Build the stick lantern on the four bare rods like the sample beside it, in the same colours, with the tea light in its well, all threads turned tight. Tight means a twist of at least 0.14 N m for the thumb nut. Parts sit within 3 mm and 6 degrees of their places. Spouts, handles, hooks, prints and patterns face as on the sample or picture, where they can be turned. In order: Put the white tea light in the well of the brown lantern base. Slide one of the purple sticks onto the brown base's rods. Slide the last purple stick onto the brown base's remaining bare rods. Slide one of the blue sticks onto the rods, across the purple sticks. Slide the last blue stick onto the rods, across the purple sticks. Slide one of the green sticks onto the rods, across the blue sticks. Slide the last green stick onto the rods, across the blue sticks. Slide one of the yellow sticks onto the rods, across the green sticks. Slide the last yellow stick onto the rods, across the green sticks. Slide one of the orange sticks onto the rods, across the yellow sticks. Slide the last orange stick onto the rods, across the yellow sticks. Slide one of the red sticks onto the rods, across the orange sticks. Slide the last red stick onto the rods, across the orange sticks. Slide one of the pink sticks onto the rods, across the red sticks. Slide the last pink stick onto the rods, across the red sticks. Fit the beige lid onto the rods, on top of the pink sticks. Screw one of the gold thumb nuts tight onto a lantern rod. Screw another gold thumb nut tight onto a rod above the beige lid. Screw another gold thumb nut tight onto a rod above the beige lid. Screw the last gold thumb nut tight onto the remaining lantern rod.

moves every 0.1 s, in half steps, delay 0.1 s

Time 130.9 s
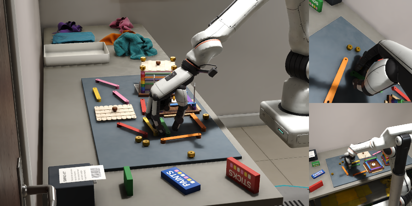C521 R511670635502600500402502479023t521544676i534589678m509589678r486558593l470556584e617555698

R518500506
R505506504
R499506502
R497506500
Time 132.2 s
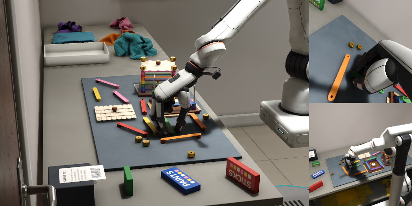C521 R514671636501600500402501479014t522548677i534583679m509584678r486558593l470556584e619555698

Rt500504499i499497499m500498499
Rt501510497i499498498m500495498r500500497l501500498
Rt501514496i499497498m500494498r500500496l501501496
Rt501512497r500500496
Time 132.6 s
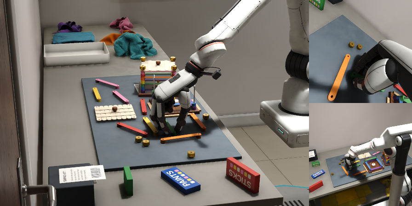C521 R514671636501600500402501479013t521548676i534581678m509583678r486557592l470556583e619555698

R500498503t501510497i499495498r500500496l501501496
R500494503r500500496l501501497
R500488503r500501496l500501497
R502482501r500501496l500501497
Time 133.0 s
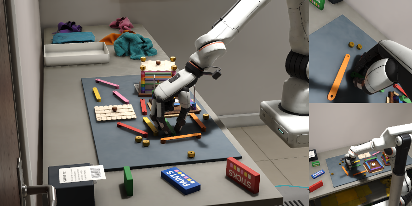C521 R514671636502600500402502479012t522549676i534582678m509583678r486557587l470557578e619555698

R502484501
Rt501510498i499495499r499501496l500501497
hold
Rr499501497l500501497
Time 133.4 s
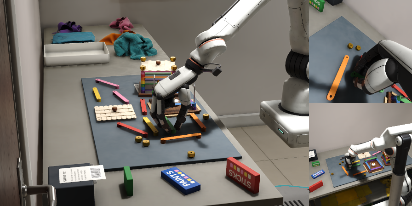C521 R514669636502600500402502479012t522549676i534582678m509583678r486559583l469559575e620554699

Rr500502498
R502488504
R504474508
R506448519
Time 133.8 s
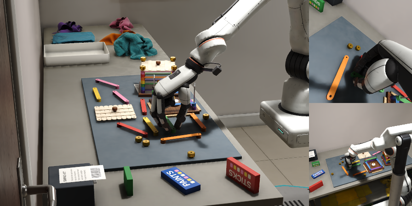C521 R514667636502600500402502479012t522549677i534582678m509583678r486560580l469559572e620554699

R512422531
R517404545
R520402557503502500500
R527418574
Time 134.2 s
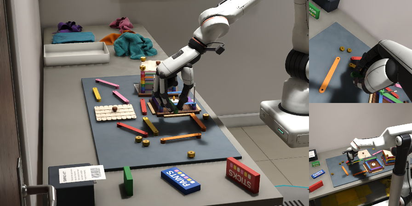C521 R517651643501600500402501480012t522549677i534582678m509583678r486560580l469559572e629552706

R534442592502502497500
R539466605502502497500
R541480614504504498500
R542486615
